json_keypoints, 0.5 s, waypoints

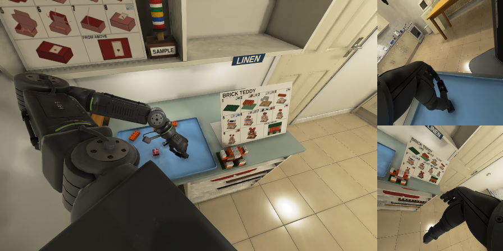R 351 -240 366, 0 0 -100, 92 39 0, 81, tips 13 -10 103, 18 89 104, 3 90 105, -11 90 102, -24 88 86. L 276 268 110, -1 1 -100, -24 97 2, 16, tips 14 -19 91, 14 -58 92, 6 -37 55, -8 -35 49, -18 -35 44. Base. Head 43 49. Camera 109 54 613, 48 45 -75, 68 -73 0
{"right": {"points": [350.4, -240.2, 486.0, 304.5, -259.9, 365.8, 397.2, -220.7, 366.1], "thumb": [12.6, -10.4, 103.3], "index": [17.7, 89.0, 104.3], "middle": [3.3, 89.6, 105.3], "ring": [-10.5, 89.9, 102.2], "little": [-23.7, 87.9, 85.7]}, "left": {"points": [277.9, 266.3, 230.2, 272.1, 285.5, 110.5, 280.8, 250.3, 109.9], "thumb": [14.1, -18.7, 91.0], "index": [14.4, -58.0, 92.0], "middle": [5.6, -36.9, 54.8], "ring": [-8.0, -34.8, 48.6], "little": [-18.1, -34.5, 43.7]}, "base": [0.0, 0.0, 0.000], "head": [0.749, 0.849]}

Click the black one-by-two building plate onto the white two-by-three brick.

{"right": {"points": [350.8, -240.3, 485.8, 304.9, -260.0, 365.7, 397.5, -220.8, 365.9], "thumb": [12.5, -10.3, 103.3]}, "left": {"points": [431.1, 116.6, 252.9, 422.2, 123.7, 132.9, 439.3, 110.4, 132.8], "thumb": [13.9, -22.0, 89.6], "index": [15.1, -52.8, 90.3], "middle": [5.6, -36.9, 54.7], "ring": [-8.0, -34.9, 48.5], "little": [-17.6, -33.8, 44.2]}, "base": [0.0, -0.2, 0.000], "head": [0.747, 0.849]}
